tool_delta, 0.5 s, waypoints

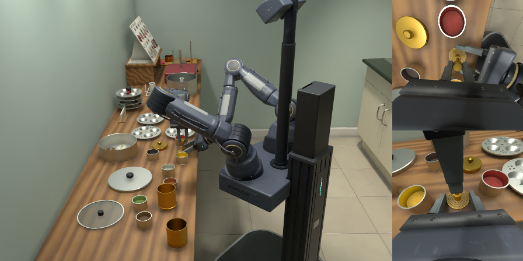R -86 932 1726, -86 50 9, 10 0 99, 56. L -91 877 1726, 0 100 0, 100 0 -5, 24. Base. Camera 949, -1 43 90, 100 3 0

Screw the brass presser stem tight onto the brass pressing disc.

R500500500500500500489 L500500501500499500515 B500500500
